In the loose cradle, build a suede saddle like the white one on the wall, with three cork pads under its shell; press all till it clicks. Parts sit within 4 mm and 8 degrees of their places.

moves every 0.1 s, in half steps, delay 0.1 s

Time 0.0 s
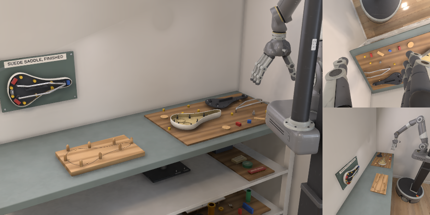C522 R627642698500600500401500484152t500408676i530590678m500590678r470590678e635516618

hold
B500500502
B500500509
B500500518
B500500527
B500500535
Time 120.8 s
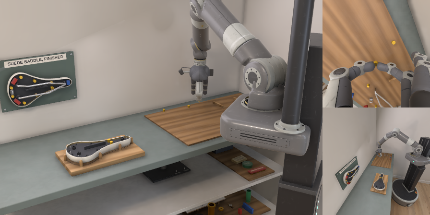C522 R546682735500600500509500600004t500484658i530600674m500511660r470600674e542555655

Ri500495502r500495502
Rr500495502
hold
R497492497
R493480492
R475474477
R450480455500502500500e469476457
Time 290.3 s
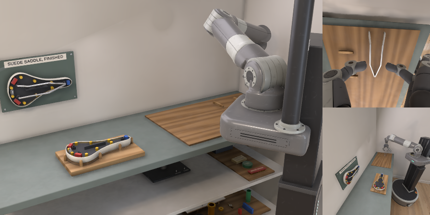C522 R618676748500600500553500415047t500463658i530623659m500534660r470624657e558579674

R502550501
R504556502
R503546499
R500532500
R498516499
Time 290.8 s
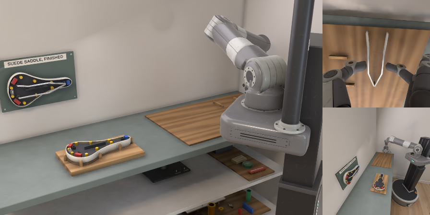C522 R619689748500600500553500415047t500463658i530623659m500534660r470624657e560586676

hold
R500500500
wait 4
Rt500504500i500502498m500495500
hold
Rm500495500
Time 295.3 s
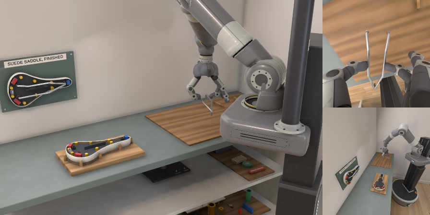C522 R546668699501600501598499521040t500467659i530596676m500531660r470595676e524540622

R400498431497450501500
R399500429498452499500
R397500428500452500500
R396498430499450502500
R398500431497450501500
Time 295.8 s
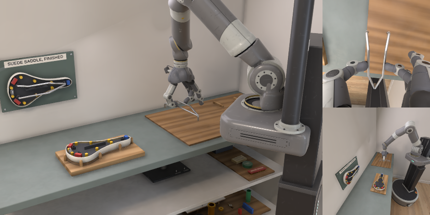C522 R515668677501600501574499568040t500467659i530596676m500531660r470595676e522534601

R400500431498450499500
R399500429500450500500
R397498428499452502500e489506457
R399498429499452502500e485510462
R398500431500450500500
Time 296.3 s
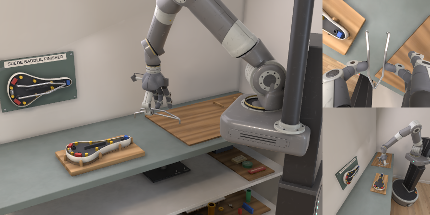C522 R489668660501600501538499592040t500467659i530596676m500531660r470595676e520534592

R398500431500450500500
R399500429497450501500
R399498429497450501500
R398498431499450502500
R400500431500452500500
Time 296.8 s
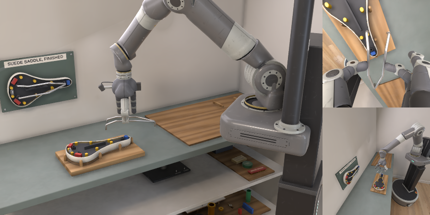C522 R461668641501600500490500600040t500467659i530596676m500531660r470595676e515539584

R403498433500454500500
R417506442499460502500
R438522458499470502500
R462530473499482502500
R483530490499492502500
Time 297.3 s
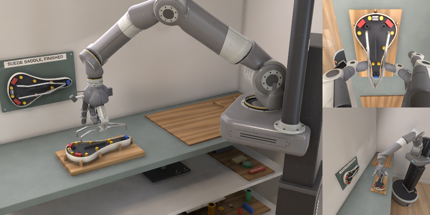C522 R435671623501600501450500587040t500467659i530596676m500531660r470595676e507550581

R496520498
R501510503
R502502501
hold
hold
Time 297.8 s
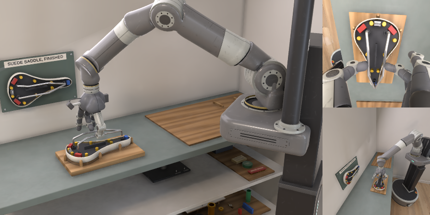C522 R434675622500600500449500586040t500467659i530596676m500531660r470595676e506551582

hold
hold
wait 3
R495504496
R491510491503500499500
R493514492
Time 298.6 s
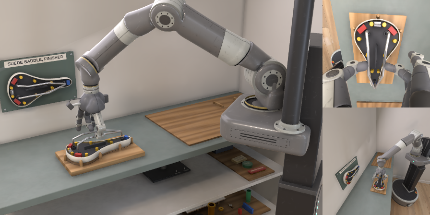C522 R434676622500600500449500586040t500467659i530596676m500531660r470595676e505551582

R496514498
R501508503
hold
hold
R501504498
Rt500513494m500481492r500501500
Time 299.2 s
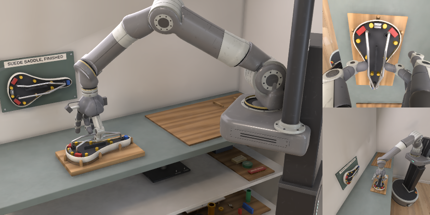C522 R433678621500600502449499586040t500467659i530596676m500531660r470595676e504553581

Rt500519491i500502499m500471486r500502499
Rt500522489i500501499m500467482r500501499
R502510501i500500499r500499500
R502516501i500499500
R502526501i500499501
R500536500
R502544501
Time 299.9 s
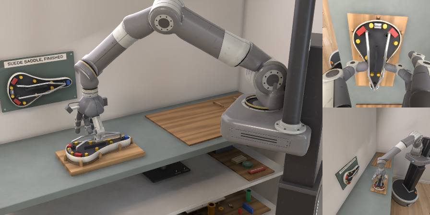C522 R433678621500600502449498586040t500468657i530596676m500531659r470596676e504554581

R503548499
R503548499
hold
R502532501e491518496
R502518501
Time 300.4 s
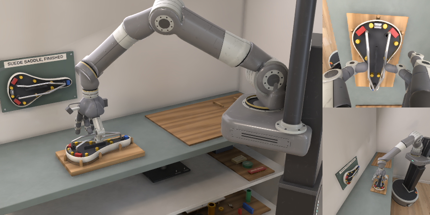C522 R433679621499600502449498586041t500467655i530595676m500532657r470596676e504554581

R503504499
R503492499
R500492500
R500494500
hold
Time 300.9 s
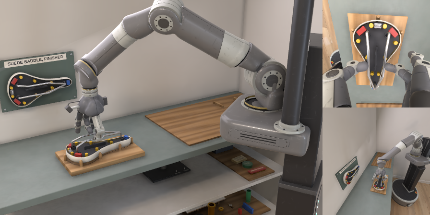C522 R433678621500600501449499586040t500468658i530595676m500531660r470596676e504553580

hold
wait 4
R500500500
R500508500
R501518498
R501526498
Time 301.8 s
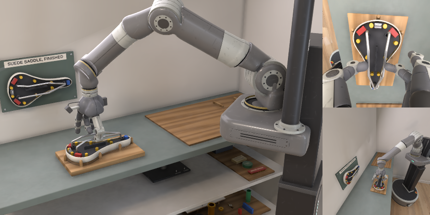C522 R433678621500600501449499586040t500468658i530595676m500531660r470596676e504554580

R501540498
R501548498499500497500
R503554499
R503554499
R503550499
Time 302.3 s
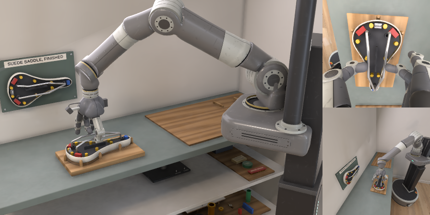C522 R433679621499600501449498586041t500468654i530595676m500532656r470595676e503555581

R501536498t500521494m500466487r500499501
R501518498
R503504499
R503492499
R501490498
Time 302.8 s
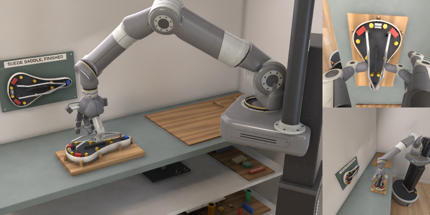C522 R433678621500600501449499586040t500468658i530595676m500531659r470595677e504554581

Rt500522490m500467482
hold
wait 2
R502498501
hold
hold
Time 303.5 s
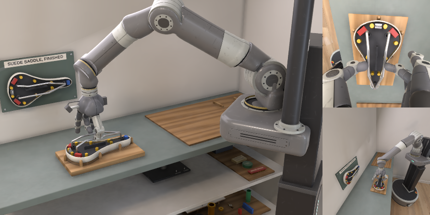C522 R433677621501600501449499586040t500468658i530595676m500531660r470595677e504553581

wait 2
R500502500
R500510500
R499518502
R499530502
R500546500
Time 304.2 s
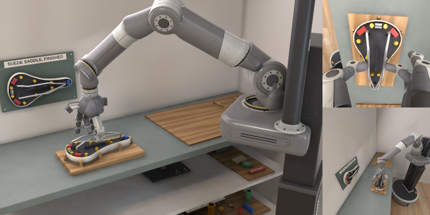C522 R433678621500600501449499586040t500468657i530595676m500531659r470595677e504554581

R500556500
R500562500
R500560500t500522494m500467487
R500556500
R502540501
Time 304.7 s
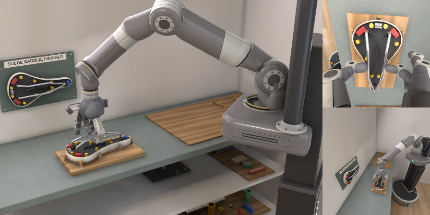C522 R433680621499600501449499586042t500467653i530595676m500532655r470595677e503555581

R502520501
R500504500
R500492500
R500492500t500522491m500467484
hold
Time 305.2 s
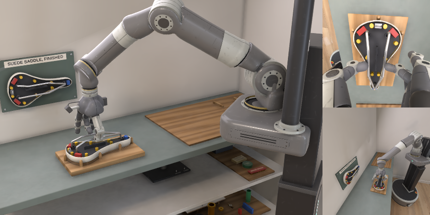C522 R433678621500600501449499586040t500468658i530595676m500531660r470595677e504553581

R502496501
hold
hold
R500500500
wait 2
R502496501
R504492502497500501500
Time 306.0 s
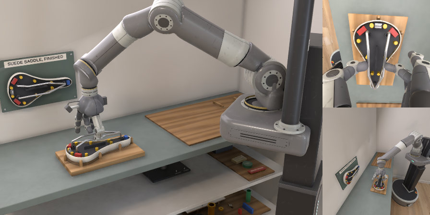C522 R433677621501600501449499586040t500468658i530595676m500531660r470595677e504553581

R505494503
R506498505497500501500
R505500503497500501500
hold
hold
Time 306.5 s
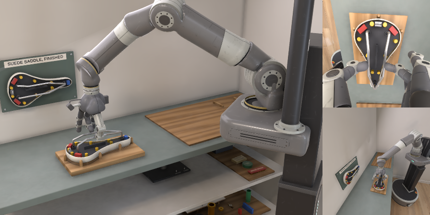C522 R434677622500600499449501586040t500468658i530595676m500531660r470595677e505551583

hold
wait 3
R502506501
R501512503
R499516502
R500512500
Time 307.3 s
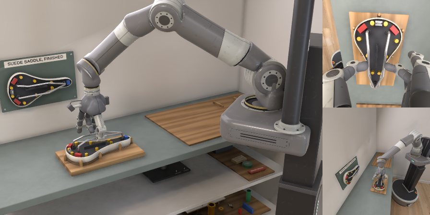C522 R434678622500600499449501586040t500468658i530595676m500531660r470595677e505552583

R502506501
R502502501
hold
R500500500
hold
hold
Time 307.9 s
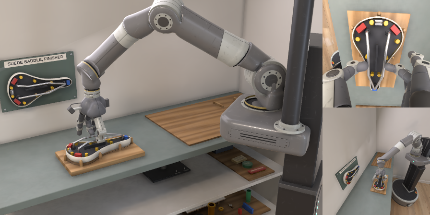C522 R434680622500600499449501586040t500468659i530595676m500531660r470595677e504553583

hold
R500504500e496506494
R500510500
R500520500
R500530500
R500536500
R503542499
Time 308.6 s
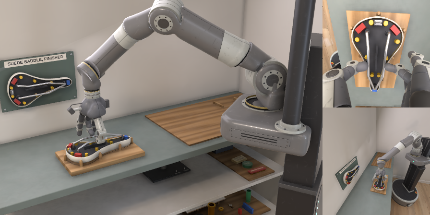C522 R434681622499600499449500586040t500468658i530595676m500531659r470595677e503554582

R503540499
hold
R503526499
R503510499
R503496499
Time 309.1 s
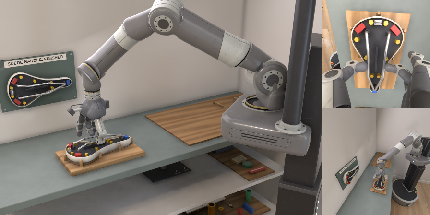C522 R434681622499600499449500586041t500467657i530595676m500531658r470595677e504554583

R503486499
R502484501
R500488500
hold
hold
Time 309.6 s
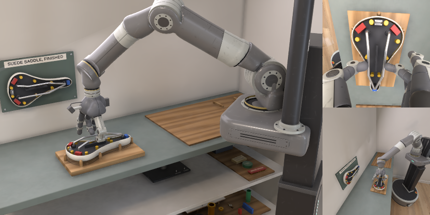C522 R434679622500600499449501586039t500468658i530595676m500531660r470595677e504553582

hold
R500496500t500522489m500466481
hold
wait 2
R500504500
R500510500
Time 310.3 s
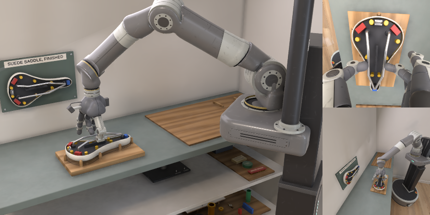C522 R434680622500600499449501586039t500468659i530595676m500531660r470595677e504553582

R500508500
R502502501
R503502499
hold
hold
R500504500t500512495m500481492
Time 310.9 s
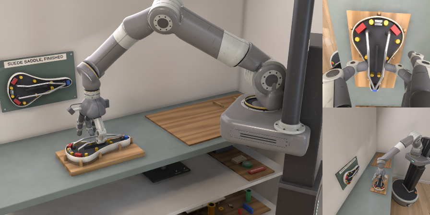C522 R434681622500600499449501586040t500468659i530595676m500531660r470595677e504554582

Rt500499500m500499500
Rt500498500m500501500
Rt500497500m500503500
Rt500496500m500504501
hold
Rm500502501
Rt500499500
R500490500t500499500i500504498r500504498
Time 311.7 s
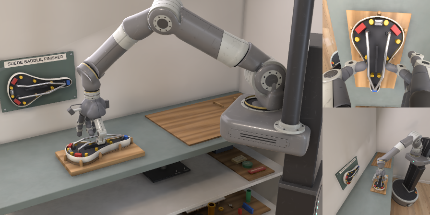C522 R434681622500600499449501586048t500463658i530595676m500535661r470595677e504554583

R500476500i500516491m500499500r500517491
R502456501t500500499i500519489m500499499r500520488
R502436501i500518489r500520487
R500422500i500514489r500513490
R500420500i500510492r500509493
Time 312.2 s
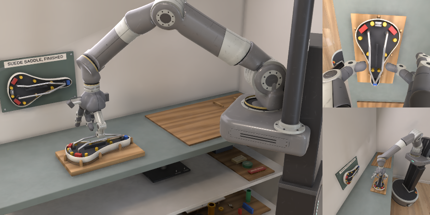C522 R434670622499600499449501586047t500463658i530616664m500534660r470618663e508547582

R500434500r500504496
R500458500i500503497
R500478500i500501499r500505496
hold
R500496500r500504496
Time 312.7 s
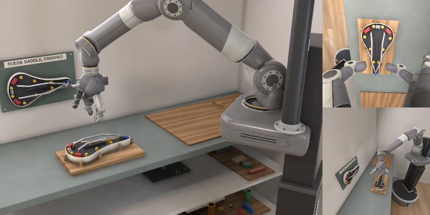C522 R434657622500600499449501586047t500463657i530624657m500534660r470623659e512542581

Rr500501499
hold
hold
hold
hold
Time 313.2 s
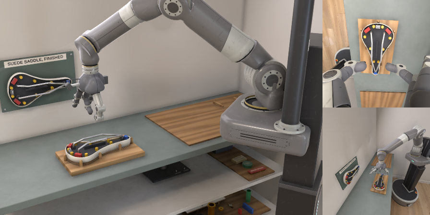C522 R434656622500600499449501586047t500463657i530625657m500534660r470625657e512542581

hold
hold
hold
hold
hold
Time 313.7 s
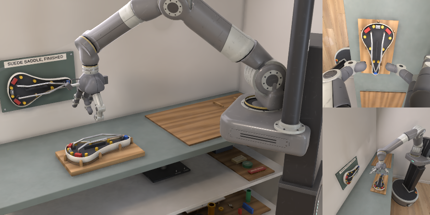C522 R434657622500600499449501586047t500463657i530625657m500534660r470625657e512542581

done
